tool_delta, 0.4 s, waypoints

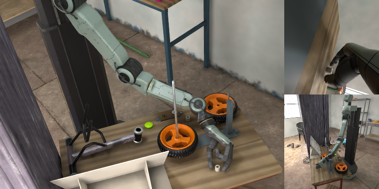R 168 1240 930, -28 59 -76, 94 0 -35, 19, tips 20 30 149, 20 83 150, 8 52 89, -14 48 80. Base. Camera 1959, -8 66 75, 99 12 0

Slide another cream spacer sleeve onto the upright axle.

R502499501500500500493t499505500i500494500m500500500r500500500
